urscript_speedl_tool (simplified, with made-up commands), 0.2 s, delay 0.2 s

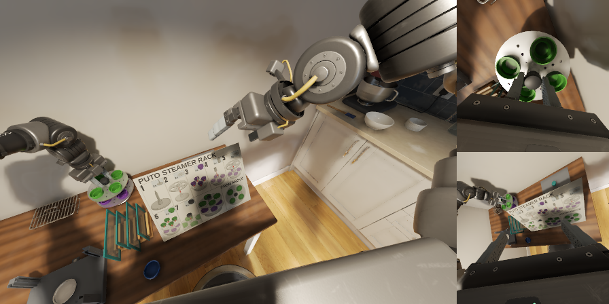R 16 236 273, -56 77 29, 80 42 42, 110. L -554 585 369, 1 100 0, 29 -1 96, 35. Base. Camera 1537, 0 73 68, 100 0 0

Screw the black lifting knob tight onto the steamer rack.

right: speedl(in_tool([0.000, 0.000, 0.000, 0.00, 0.00, 0.00]), a=5)
right: rq_move(0)
left: speedl(in_tool([0.002, 0.002, -0.020, 0.00, 0.00, 0.00]), a=5)
left: rq_move(158)
set_base([0.000, 0.000, 0.00])
